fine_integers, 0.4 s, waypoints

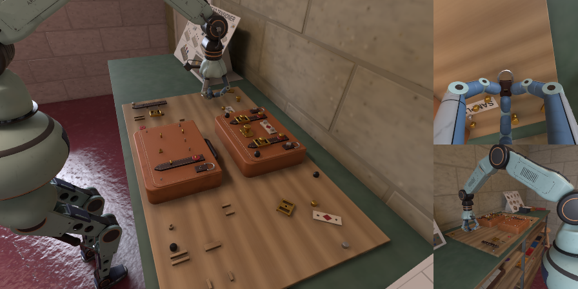R 557 -198 40, 0 0 -100, 95 32 0, 16, tips 0 -18 132, 14 9 133, -12 7 132. Base. Camera 2 -853 503, 52 58 -63, 76 -65 3
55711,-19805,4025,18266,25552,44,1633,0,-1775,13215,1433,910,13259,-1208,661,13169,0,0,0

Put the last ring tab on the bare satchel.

50183,-21660,5025,25501,18440,-10,205,0,-1449,13052,797,433,12839,-771,484,12930,-23,-26,0
